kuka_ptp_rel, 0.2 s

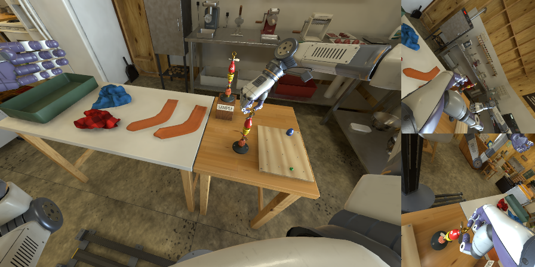R joints -57 121 48 84 146 -76 -89, 516 -333 1022, 0 0 -100, -13 99 0, 9, tips 17 28 106, 18 59 108, 6 43 74, -10 40 66, -22 39 59. L joints 48 21 17 119 83 -92 93, 481 183 1298, -4 -100 7, -98 6 20, 96, tips 15 12 123, 21 -106 124, 4 -106 125, -13 -107 122, -28 -104 102. Torso joints 675. Camera 129 -20 1386, 66 -19 -73, -27 -96 0

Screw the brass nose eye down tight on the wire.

R: PTP_REL {A1 7.77, A2 -5.55, A3 -5.73, A4 9.27, A5 -7.23, A6 14.15, A7 22.87}
R: GRIP(0.0)
R: SET_thumb({thumb_x 0.4, thumb_y 5.9, thumb_z -1.8})
R: SET_index({index_x 0.3, index_y -2.0, index_z -2.1})
R: SET_middle({middle_x 0.6, middle_y -0.2, middle_z -2.8})
R: SET_ring({ring_x 0.1, ring_y 0.5, ring_z -2.0})
R: SET_little({little_x 0.7, little_y 1.0, little_z -1.8})
L: PTP_REL {A1 -0.12, A2 0.02, A3 0.13, A4 -0.31, A5 0.08, A6 0.02, A7 -0.32}
